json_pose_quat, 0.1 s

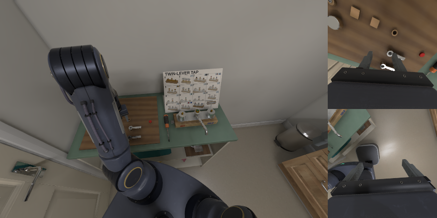R 331 -350 1287, 0 0 -100, 0 -100 0, 110. L 283 440 959, 0 0 -100, 76 -65 0, 55. Base. Head 25 52. Camera 40 33 1584, 56 27 -78, 43 -90 0
{"right": {"position": [0.331, -0.350, 1.287], "rotation": [0.001, -1.000, 0.001, 0.001], "gripper": 0.110}, "left": {"position": [0.283, 0.440, 0.959], "rotation": [0.002, 0.908, 0.420, 0.000], "gripper": 0.055}, "base": [0.000, 0.000, 0.000], "head": [0.442, 0.901]}

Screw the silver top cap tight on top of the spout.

{"right": {"rotation": [0.001, -1.000, 0.001, 0.000]}, "left": {"position": [0.257, 0.490, 0.952], "rotation": [0.002, 0.878, 0.478, 0.000]}}
